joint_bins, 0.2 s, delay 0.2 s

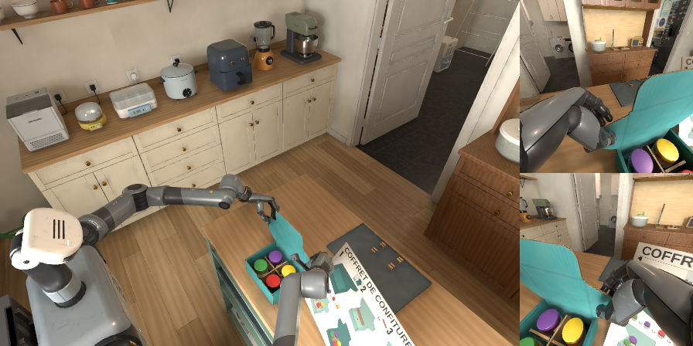R joints 53 67 -58 99 70 -35 62, 682 -167 190, 2 57 -82, 100 -4 0, 19, tips 17 29 123, 25 66 125, 6 64 125, -14 59 121. L joints 54 49 -53 90 66 -43 57, 705 77 189, -4 -58 -82, -100 6 1, 18, tips 17 -30 123, 25 -64 125, 6 -64 124, -14 -65 121. Torso joints 730. Base. Camera 212 -571 1162, 43 61 -66, 79 -61 -5

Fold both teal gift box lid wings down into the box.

129 127 128 126 129 128 126 27 128 130 128 128 128 128 128 126 128 128 128 128 128 128 128 128 128 128 128 11 128 126 128 128 131 128 128 130 128 128 131 128 128 128 128 128
